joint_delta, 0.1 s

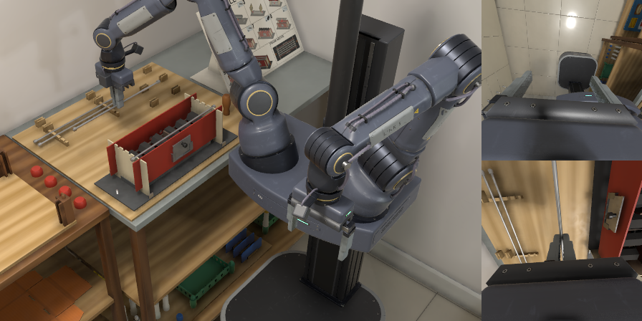R joints 34 10 -33 100 -4 53 116, 220 -575 151, 0 -1 -100, 0 100 -1, 5. L joints -12 6 -1 103 -20 76 17, 386 221 276, 0 0 -100, 0 -100 0, 110. Torso joints 528. Base. Camera 1134 625 1178, -59 -48 -64, -64 77 2

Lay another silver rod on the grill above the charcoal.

R439409508600415494599495
